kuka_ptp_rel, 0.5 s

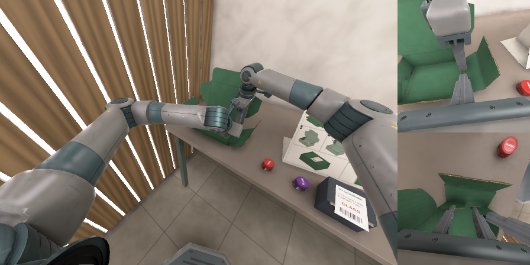R joints 90 15 -84 70 -93 95 -11, 717 -63 89, 2 -1 -100, -91 40 -2, 49. L joints 81 23 -85 119 40 -81 73, 648 -33 98, 66 -29 -70, -40 -92 0, 0. Torso joints 597. Base. Head 13 42. Camera 134 19 529, 72 17 -67, 23 -97 0

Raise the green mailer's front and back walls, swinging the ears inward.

R: PTP_REL {A1 0.01, A2 -0.11, A3 0.08, A4 -1.43, A5 0.01, A6 -0.21, A7 -1.31}
R: GRIP(19.9)
L: PTP_REL {A1 -0.33, A2 -0.94, A3 -0.01, A4 -2.85, A5 -0.18, A6 1.45, A7 -1.30}
SET_base({forward -0.3, left 0.1, turn_left 0.01})
